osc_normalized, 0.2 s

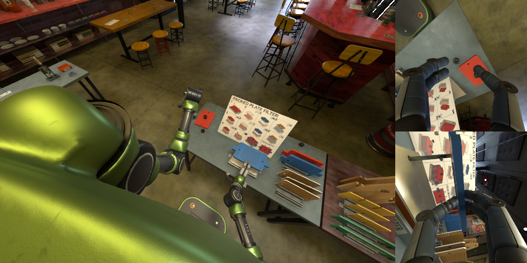R 488 -74 131, 99 0 14, -14 1 99, 5, tips 0 -11 144, 12 11 146, -12 11 147. L 573 386 232, 0 0 -100, 64 77 0, 46, tips 0 32 146, 12 -31 147, -12 -31 147. Base. Camera 93 38 920, 47 29 -84, 53 -85 0

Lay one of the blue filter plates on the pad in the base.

[0.000, -0.003, -0.033, 0.000, 0.000, 0.000, 1.00, 0.000, 0.000, 0.000, 0.000, 0.000, 0.000, 0.000, 0.000, 0.000, 0.000, 0.000, 0.000, 0.000, 0.000, 0.000, 0.27, 0.000, 0.000, 0.000, 0.000, 0.000, 0.000, 0.000, 0.000, 0.000, 0.000, 0.000, 0.000]
